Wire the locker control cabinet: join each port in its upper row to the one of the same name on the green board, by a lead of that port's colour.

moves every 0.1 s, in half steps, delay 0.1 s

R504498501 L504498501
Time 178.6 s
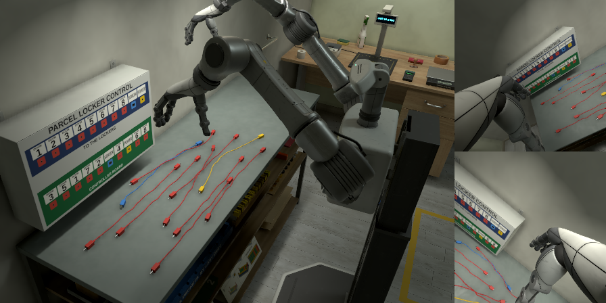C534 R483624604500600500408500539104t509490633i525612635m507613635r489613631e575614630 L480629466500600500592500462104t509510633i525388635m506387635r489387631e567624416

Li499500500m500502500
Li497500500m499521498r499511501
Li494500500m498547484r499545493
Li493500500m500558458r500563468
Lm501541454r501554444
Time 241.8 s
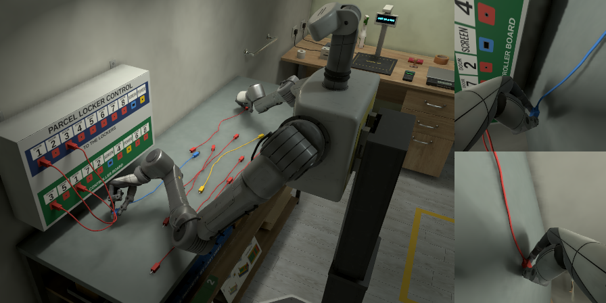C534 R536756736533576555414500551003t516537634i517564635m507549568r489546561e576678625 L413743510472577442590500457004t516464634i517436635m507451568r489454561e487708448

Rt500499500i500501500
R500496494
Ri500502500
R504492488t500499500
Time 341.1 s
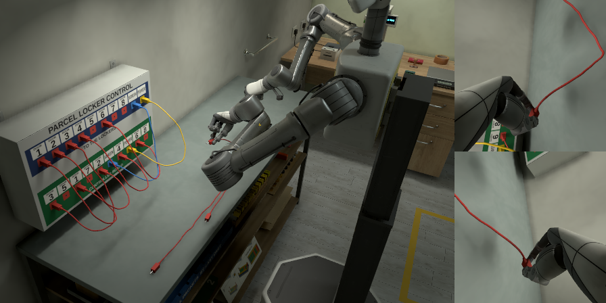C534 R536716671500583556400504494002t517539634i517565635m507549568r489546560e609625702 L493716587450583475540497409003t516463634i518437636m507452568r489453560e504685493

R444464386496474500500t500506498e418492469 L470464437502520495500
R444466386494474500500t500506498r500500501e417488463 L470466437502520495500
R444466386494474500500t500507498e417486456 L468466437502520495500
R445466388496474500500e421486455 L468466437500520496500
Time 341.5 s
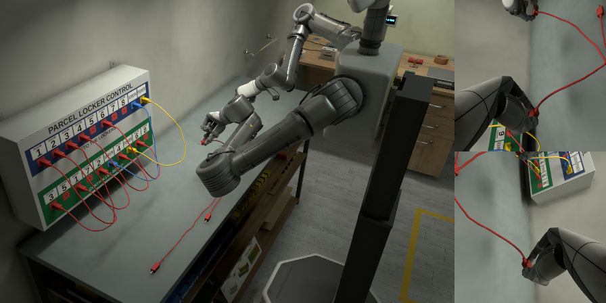C534 R522709645489585552404504473003t516538634i517565635m507549568r489546561e588622693 L486709573449585484524497403003t516463634i518437636m507452568r489453560e503670468

R443464389496474500500e424484452 L468466437501522497500
R445464388494474500500t500507498e425478443 L468466437503522497500
R445464388494474500500t500508498i501493498 L468466439502520495500
R446466390494474500500t501509497i502491497 L470466439502520495500
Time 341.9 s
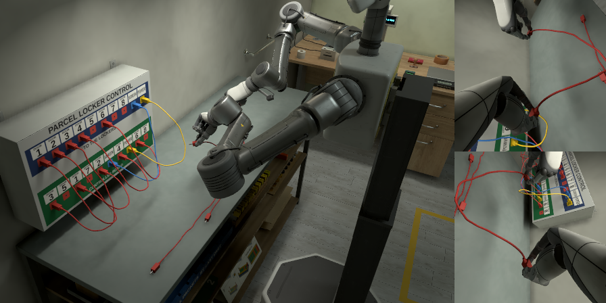C534 R511703624481586547410504457003t516538634i517565635m507549568r489546561e575619685 L479703562449586492511497401003t516463634i518437636m507452568r489453560e505657453

R444466393494474500500t501511497i502489497r500500499e441482439 L468466439500522496500
R444464393494474500500t501513496i502487496e443478434 L468466439500522496500
R444464393494474500500t501514496i502486495e446478431 L469464441502520495500
R445464395494474502500t501516495i502484494e450480431 L468464444502520495500
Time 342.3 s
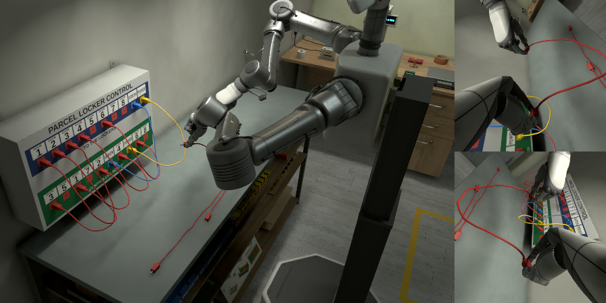C534 R497695598473588539420503440002t517538634i517565635m507549568r489546560e559613668 L472695548452588501493498400003t516463634i518437636m507452568r489453560e513632437

R442464402495474504500t501515495 L465462447501520497500
R435460424498474505500t501516494 L458458462503522501500
R427458453501472508500t501516494 L450452480504524505500
R414452492503472514500t501515494 L436444507507526512500
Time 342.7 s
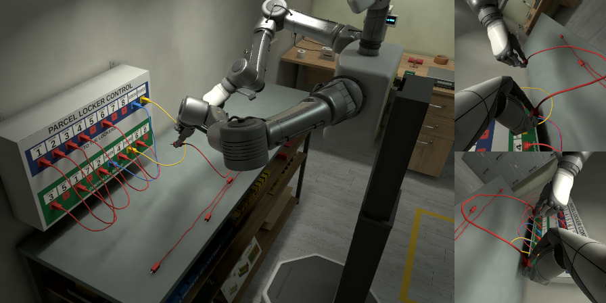C534 R485689580467588533431501428002t517539634i517564635m507549568r489546560e553610658 L464689539454588509480500402003t516463634i518437636m507452568r489453560e517620434

R406452523507472519500t501515495e499482492 L427438528508526516500
R404464541508476521500t501515495e498494494 L426440541509524518500
R409484543507478519500t501515495 L428448542506522517500
R421520539506484515500t501516495 L435462542505516513500
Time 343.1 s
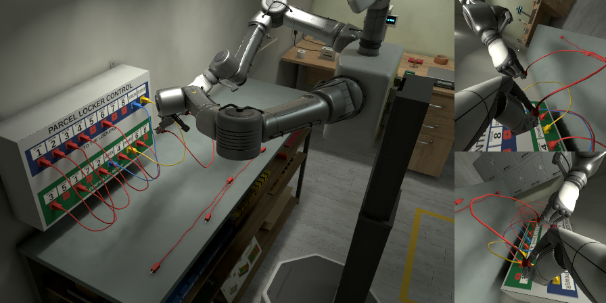C534 R463680582450582529448498415002t517538634i517564635m507549568r489546560e551606654 L447675544447581525461503408003t516463634i518437636m507452568r489453560e511618441

R432552534504490511500t501516495 L441476542504510509500
R442586528502494506500t501516495 L449492541
R451606523t502517494 L455502539e460526552
R456610513t502517494 L460504536e465518549
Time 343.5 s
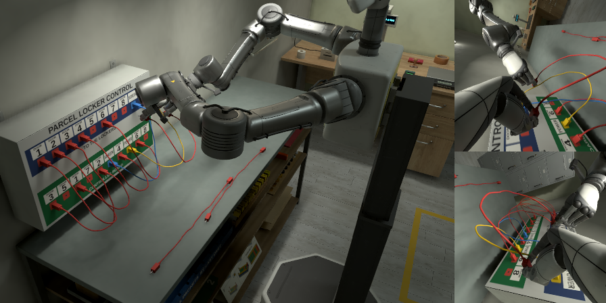C534 R450689587444578527454498411002t517539634i517564635m507549568r489546560e549617652 L435672552445578530455502411003t516463634i518437636m507452568r489453560e505623448

R460600502t502517494 L466504534501500502500
R466580494t502517494 L475504529
R472558487t502517494 L481500522
R481538488t502517494 L488500513
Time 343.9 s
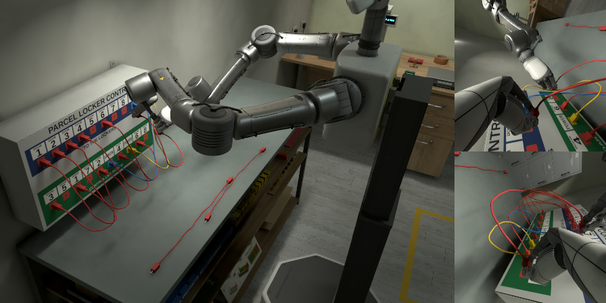C534 R440709587444578527455498411002t517539634i517564635m507549568r489546560e545635644 L427673559445578530455503411003t516463634i518437636m507452568r489453560e499626456

R491522493t502517494 L495498510
R497510499t501514496i502487496
Rt500509498i501492498 Lt504484495
Rt501507498i501494498 Lt505484495
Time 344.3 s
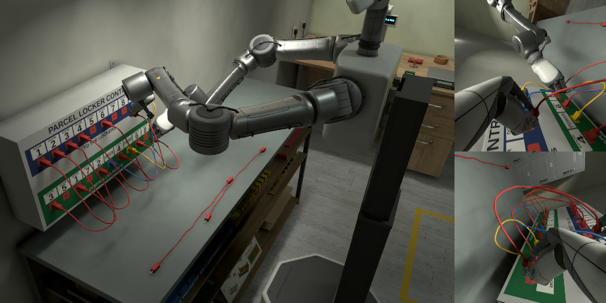C534 R436715584443578527454498411002t517539634i517565635m507549568r489546560e544642638 L425674561445578530455502411003t516463634i518437636m507452568r489453560e497627459

R505498502t500508498i501492498 L504498500t505484495
Rt501508498r500500501 Lt505484495
Rt501508498 Lt505484495
R505498502 L505498502t505484495
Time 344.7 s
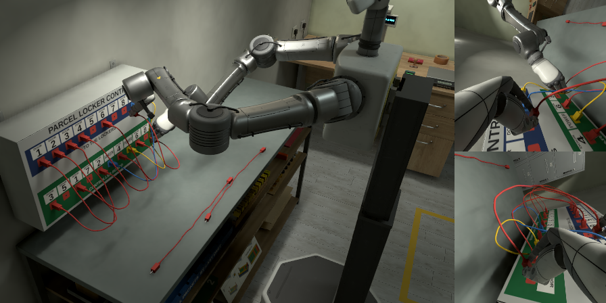C534 R437715584443578527454497411003t517539634i517565636m507549568r489546560e544642639 L425674561444577530455502411003t516463634i518437636m507452568r489453560e497627459

R507500506 L506498504t505484495
Lt505484495
Lt505484495
Lt505484495
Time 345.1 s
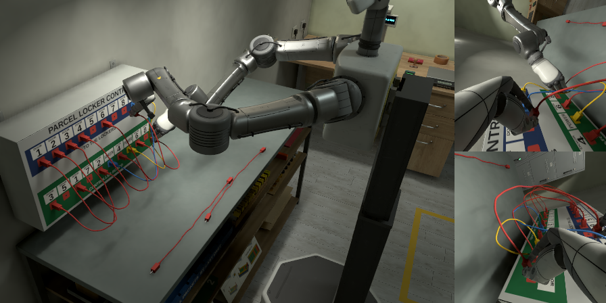C534 R437715585443578527454497411003t517539634i517565636m507549568r489546561e544642639 L425674561444577530455502411003t516463634i518437636m507452568r489453560e497627459

Lt505484495
L503496501t505484495
R500498504501500502500 L496496506504502499500t505484495
R492498507501498502500 L490498508506502500500t505484495
R490498508 L488498509t505484495
